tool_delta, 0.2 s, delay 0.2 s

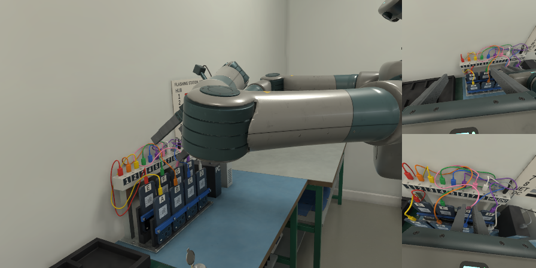R -89 315 1073, -66 65 38, 50 0 87, 20. L -101 181 867, -69 60 40, 50 0 87, 128. Base. Camera 566, -1 21 98, 100 5 0

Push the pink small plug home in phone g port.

R498499524501500501500 L500500500 B500500500
